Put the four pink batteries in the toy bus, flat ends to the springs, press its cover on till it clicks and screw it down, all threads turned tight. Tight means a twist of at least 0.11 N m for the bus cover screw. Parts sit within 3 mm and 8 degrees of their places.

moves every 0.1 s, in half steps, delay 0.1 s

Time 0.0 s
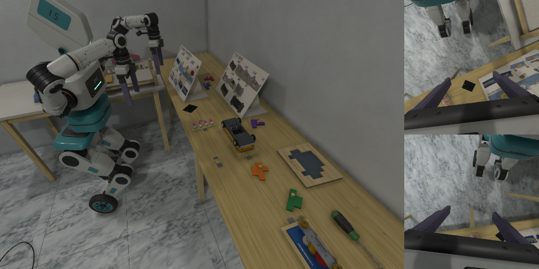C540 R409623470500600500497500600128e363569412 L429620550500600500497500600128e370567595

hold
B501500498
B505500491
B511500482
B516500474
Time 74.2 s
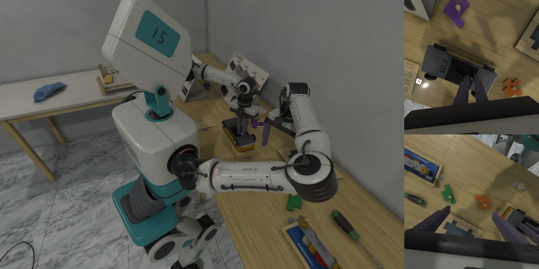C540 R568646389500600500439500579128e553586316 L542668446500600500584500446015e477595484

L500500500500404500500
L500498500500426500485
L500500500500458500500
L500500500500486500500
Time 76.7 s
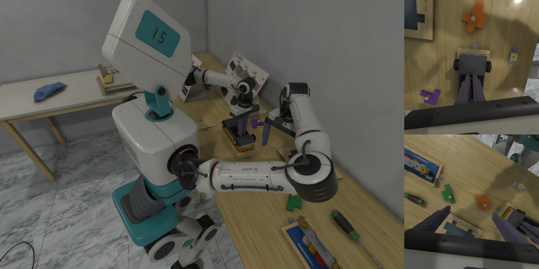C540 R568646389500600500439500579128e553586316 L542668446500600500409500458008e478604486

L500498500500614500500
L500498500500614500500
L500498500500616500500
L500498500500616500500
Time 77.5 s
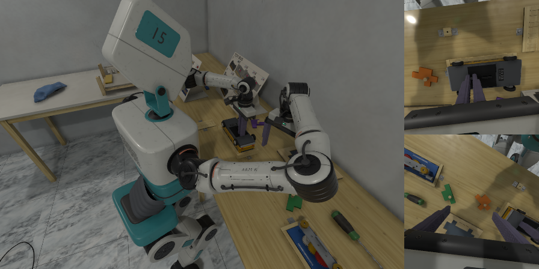C540 R568646389500600500439500579128e553587316 L542668446500600500474500597008e479608487

L500498500500576498510
L500498500500542498507
L500498500500514500500
hold
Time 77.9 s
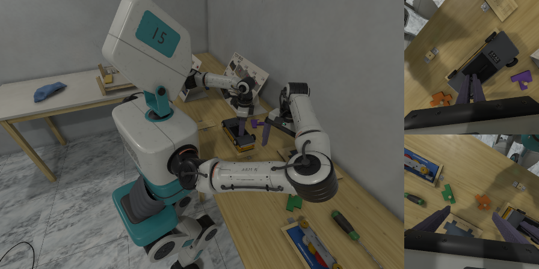C540 R568646389500600500439500579128e553587316 L542668446500600500530500595016e479609487

hold
hold
hold
hold
L500500500500482500500
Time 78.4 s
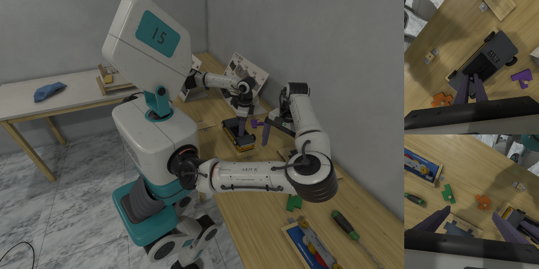C540 R568646389500600500439500579128e553587316 L542667447500600500531500595015e479609487

L500500500500458500500
L500500500500428500500
L500500500500400500500
L500502500500388500500e500488498
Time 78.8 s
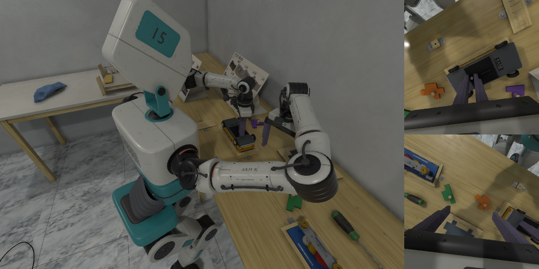C540 R568646389500600500439500579128e553587316 L542667446500600500490500600015e479608487

L500502500500386500500
L500500500500386500500
L500500500500384500500
L500500500500384500500
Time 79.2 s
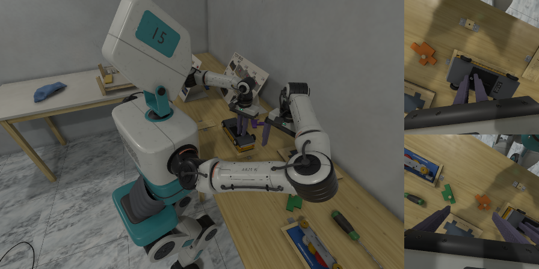C540 R568646389500600500439500579128e553586316 L542668446500600500418500557015e478606486

L500500500500386500500
L500500500500386500500
L500500500500384498500
L500500500500384498500e494482501
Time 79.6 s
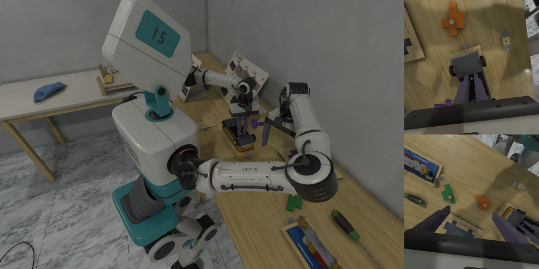C540 R568646389500600500439500579128e553586316 L542668446500600501404500473015e478604486

L500500500498386500500
L500498500498386500500
L500500500500384500500
L500500500500384500500
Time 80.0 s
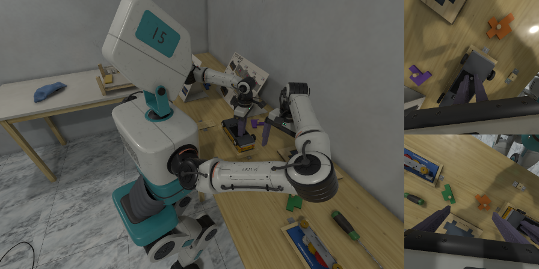C540 R568646389500600500439500579128e553586316 L542668447500600500459500409015e478601486

L500500498500386500500
L500500500500386500500
L500500500500386500500
L500500500500386500500
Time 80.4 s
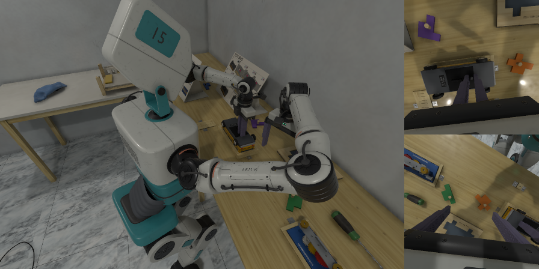C540 R568646389500600500439500579128e553586316 L542668446500600500543500410015e477598485

L500500500500384500500
L500500500500384500500e497476490
L500500500500388500500
L500500500500402500500
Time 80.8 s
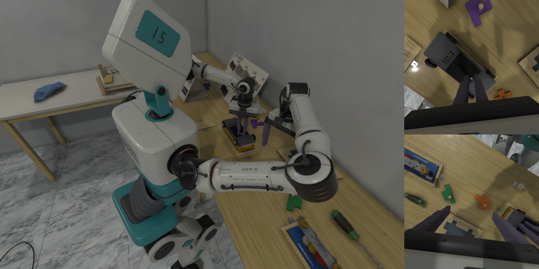C540 R568646389500600500439500579128e553586316 L542668447500600500597500475015e476594484

L500500500500422500485
L500500500500454500500
hold
hold
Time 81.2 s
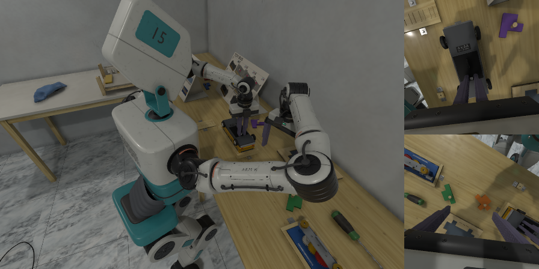C540 R568646389500600500439500579128e553586316 L542668446500600500597500523015e476591482

L500500500500500500500
hold
hold
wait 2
L500500500500518500500
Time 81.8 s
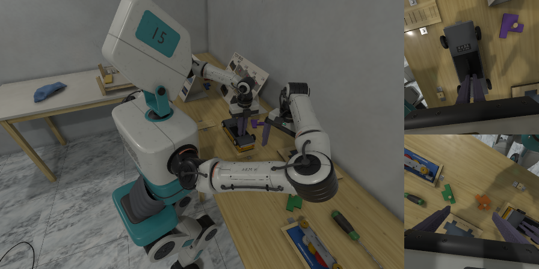C540 R568646389500600500439500579128e553586316 L542668446500600500597500523008e476591482

L500500500500542500500
L500500500500574500500
L500500500500600500500
L500500500500610500500
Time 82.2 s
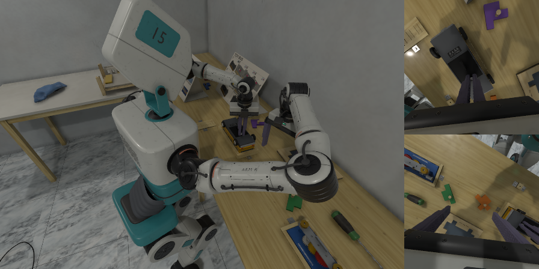C540 R568646389500600500439500579128e553586316 L542668446500600500598500481008e476593483

L498500500500614500500
L498500500500616500500
L500500500502616500500
L500500502502614500500
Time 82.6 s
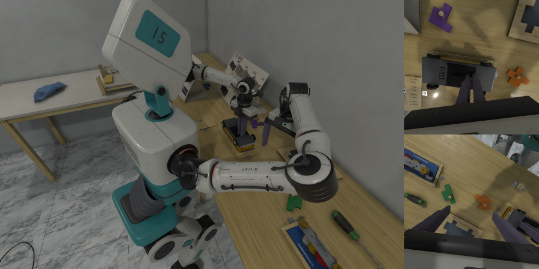C540 R568646389500600500439500579128e553586316 L542668446500600500539500408008e477598485

L500500502500614500500
L500500502500614502500
L500500502500614502500
L500500502500616500500
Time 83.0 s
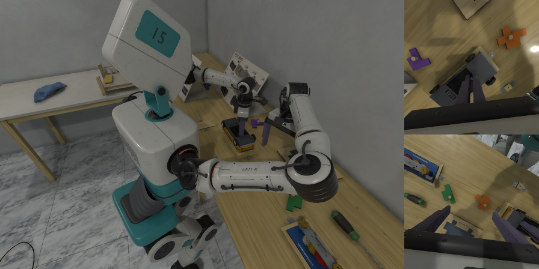C540 R568646389500600500439500579128e553586316 L542668446500600500465500406008e478601486

L500500502500616500500
L500500502500614500500
L500500502500614500500
L500500502500616500500e502504500
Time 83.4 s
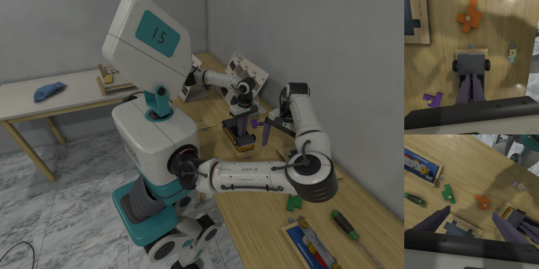C540 R568646389500600500439500579128e553586316 L542668447500600500406500466008e478604486

L500500502500616500500
L500500502500614500500
L500500502502614500500
L500500502502614500500
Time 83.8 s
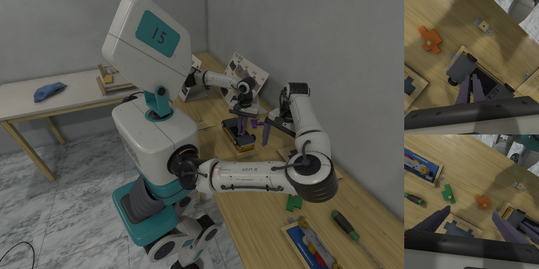C540 R568646389500600500439500579128e553586316 L542668447500600499414500551008e478606487

L500500500500614500500
L500500500500616500500
L500500500502614500500
L500500500502598500500
